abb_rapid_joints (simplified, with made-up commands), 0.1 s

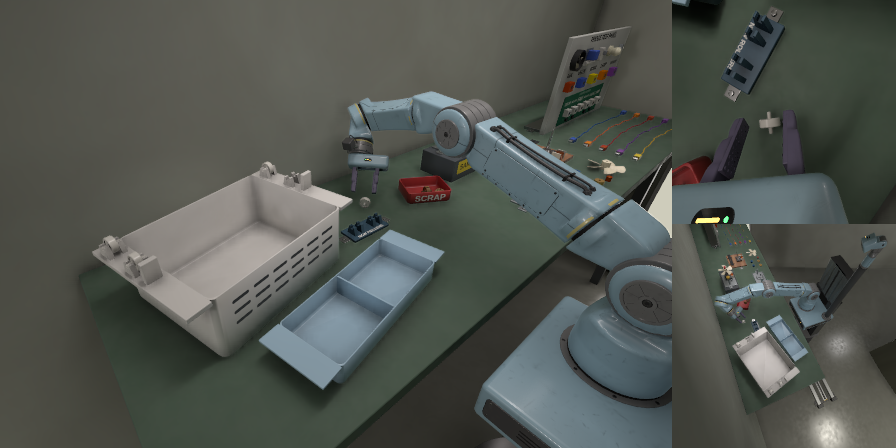R joints 5 67 -2 41 -16 129 -3, 685 30 936, -42 51 -75, 77 63 0, 42. Torso joints 506. Base. Camera 64 621 1387, 64 -54 -55, -64 -77 0
MoveAbsJ [4.8,66.9,-2.4,40.6,-16.3,129.4,-3.4], v10, fine, tool0;
g_MoveTo 41.7;
Set_torso [506.1];
Set_base [0.0,0.0,0.0];

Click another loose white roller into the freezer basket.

MoveAbsJ [5.6,67.6,-2.3,42.0,-13.6,128.2,-1.8], v60, fine, tool0;
Set_base [0.0,0.1,0.0];
